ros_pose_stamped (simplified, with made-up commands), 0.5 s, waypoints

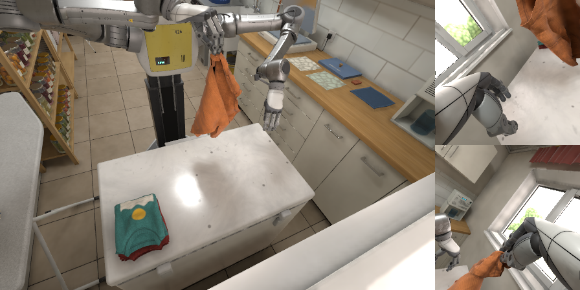R 551 37 562, 40 40 -83, 58 58 56, 0, tips 17 39 135, 25 54 136, 7 54 137, -11 51 131. L 598 288 223, 8 -4 -100, -88 47 -9, 53, tips 13 -16 134, 25 -85 135, 7 -85 136, -11 -85 131. Base. Camera 1112 -243 829, -58 33 -74, 41 91 9
right_pose: {position: {x: 0.5509, y: 0.0367, z: 0.5619}, orientation: {x: 0.366, y: 0.882, z: 0.272, w: 0.116}}
right_gripper: {position: 0.0000}
right_thumb: {thumb_x: 0.0166, thumb_y: 0.0392, thumb_z: 0.1347}
right_index: {index_x: 0.0253, index_y: 0.0540, index_z: 0.1357}
right_middle: {middle_x: 0.0074, middle_y: 0.0543, middle_z: 0.1369}
right_ring: {ring_x: -0.0113, ring_y: 0.0511, ring_z: 0.1311}
left_pose: {position: {x: 0.5979, y: 0.2879, z: 0.2235}, orientation: {x: -0.511, y: 0.858, z: -0.037, w: 0.022}}
left_gripper: {position: 0.0528}
left_thumb: {thumb_x: 0.0130, thumb_y: -0.0162, thumb_z: 0.1338}
left_index: {index_x: 0.0246, index_y: -0.0849, index_z: 0.1350}
left_middle: {middle_x: 0.0067, middle_y: -0.0854, middle_z: 0.1357}
left_ring: {ring_x: -0.0114, ring_y: -0.0854, ring_z: 0.1314}
base: {forward: 0.0000, left: 0.0000, turn_left: 0.000}

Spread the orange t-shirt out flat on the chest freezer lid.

right_pose: {position: {x: 0.5512, y: 0.0359, z: 0.5619}, orientation: {x: 0.367, y: 0.882, z: 0.273, w: 0.115}}
right_thumb: {thumb_x: 0.0235, thumb_y: 0.0854, thumb_z: 0.1085}
right_index: {index_x: 0.0183, index_y: 0.0279, index_z: 0.1215}
right_middle: {middle_x: 0.0046, middle_y: 0.0371, middle_z: 0.1274}
right_ring: {ring_x: -0.0113, ring_y: 0.0510, ring_z: 0.1311}
left_pose: {position: {x: 0.5981, y: 0.2873, z: 0.2235}, orientation: {x: -0.511, y: 0.858, z: -0.036, w: 0.022}}
left_gripper: {position: 0.0531}
left_thumb: {thumb_x: 0.0132, thumb_y: -0.0156, thumb_z: 0.1338}
left_index: {index_x: 0.0249, index_y: -0.0859, index_z: 0.1359}
left_ring: {ring_x: -0.0114, ring_y: -0.0854, ring_z: 0.1313}
base: {forward: -0.0107, left: 0.0803, turn_left: 0.000}
